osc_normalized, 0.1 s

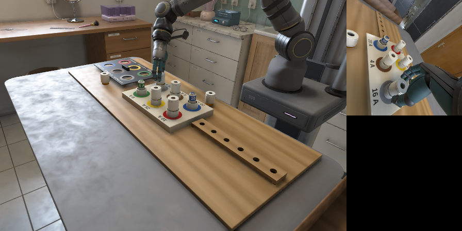R 464 -246 85, 0 -1 -100, 79 61 0, 45, tips 12 10 105, 20 68 106, 6 68 106. Base. Camera 938 408 408, -55 -66 -52, -78 62 4

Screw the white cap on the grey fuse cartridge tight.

[0.000, 0.000, 0.000, 0.003, 0.002, 0.285, -0.08, 0.002, 0.019, 0.000, 0.000, -0.015, 0.000, 0.000, -0.016, 0.000, 0.000, 0.000, 0.000]
